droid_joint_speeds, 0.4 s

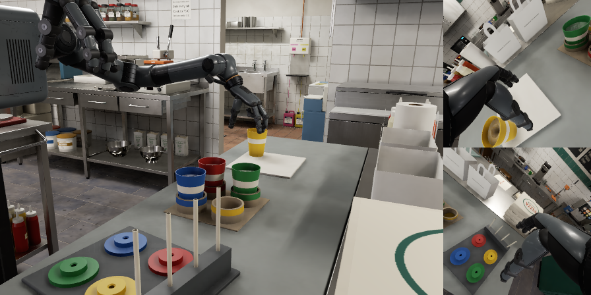R joints 77 94 -55 131 80 -74 61, 535 -224 367, 0 0 -100, 100 0 0, 96, tips 17 -13 122, 29 106 123, 6 107 125, -18 107 121. L joints 13 63 -3 93 66 -65 -1, 595 476 140, -1 -1 -100, -99 17 1, 92, tips 17 8 123, 29 -101 125, 6 -101 125, -13 -40 67. Torso joints 760. Camera 923 -662 392, -33 91 -26, 94 34 1

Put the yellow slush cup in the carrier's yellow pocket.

[0.00, 0.00, 0.00, 0.00, 0.00, 0.00, 0.00, 0.00, 0.000, 0.000, 0.000, 0.000, 0.000, 0.000, 0.000, 0.000, 0.000, 0.000, 0.000, 0.000, 0.12, 0.04, 0.05, -0.52, -0.14, 0.09, 0.14, 0.04, 0.000, 0.000, 0.000, 0.000, 0.000, 0.000, 0.000, 0.000, 0.000, 0.000, 0.000, 0.000, 0.000]
